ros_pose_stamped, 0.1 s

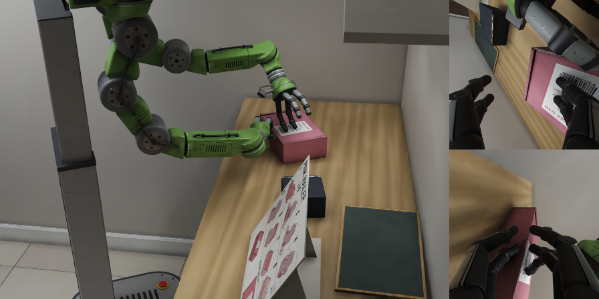R 522 -11 941, 49 81 -31, 16 26 95, 18, tips 18 -17 147, 18 17 146, -18 16 146, -18 -16 146. L 607 -79 996, 15 -70 -70, -7 70 -71, 108, tips 18 61 147, 18 -63 147, -18 -62 146, -18 62 146. Base. Camera -163 -1822 1931, 25 84 -48, 95 -30 -3
right_pose: {position: {x: 0.5217, y: -0.0114, z: 0.9406}, orientation: {x: 0.217, y: 0.778, z: 0.567, w: 0.158}}
right_gripper: {position: 0.0176}
right_thumb: {thumb_x: 0.0184, thumb_y: -0.0167, thumb_z: 0.1469}
right_index: {index_x: 0.0184, index_y: 0.0169, index_z: 0.1464}
right_middle: {middle_x: -0.0184, middle_y: 0.0161, middle_z: 0.1463}
right_ring: {ring_x: -0.0184, ring_y: -0.0162, ring_z: 0.1465}
left_pose: {position: {x: 0.6069, y: -0.0791, z: 0.9959}, orientation: {x: -0.061, y: 0.920, z: -0.384, w: 0.058}}
left_gripper: {position: 0.1078}
left_thumb: {thumb_x: 0.0182, thumb_y: 0.0611, thumb_z: 0.1471}
left_index: {index_x: 0.0184, index_y: -0.0628, index_z: 0.1466}
left_middle: {middle_x: -0.0184, middle_y: -0.0621, middle_z: 0.1465}
left_ring: {ring_x: -0.0184, ring_y: 0.0621, ring_z: 0.1463}
base: {forward: 0.0000, left: 0.0000, turn_left: 0.000}

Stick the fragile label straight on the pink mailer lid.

right_pose: {position: {x: 0.5222, y: -0.0116, z: 0.9406}, orientation: {x: 0.217, y: 0.778, z: 0.567, w: 0.159}}
right_gripper: {position: 0.0175}
right_index: {index_x: 0.0184, index_y: 0.0168, index_z: 0.1464}
right_middle: {middle_x: -0.0184, middle_y: 0.0155, middle_z: 0.1463}
right_ring: {ring_x: -0.0184, ring_y: -0.0167, ring_z: 0.1467}
left_pose: {position: {x: 0.5963, y: -0.0769, z: 1.0009}, orientation: {x: -0.057, y: 0.919, z: -0.387, w: 0.047}}
left_gripper: {position: 0.1153}
left_thumb: {thumb_x: 0.0192, thumb_y: 0.0687, thumb_z: 0.1451}
left_index: {index_x: 0.0184, index_y: -0.0625, index_z: 0.1461}
left_middle: {middle_x: -0.0184, middle_y: -0.0624, middle_z: 0.1460}
left_ring: {ring_x: -0.0184, ring_y: 0.0624, ring_z: 0.1462}
base: {forward: -0.0001, left: -0.0002, turn_left: 0.000}
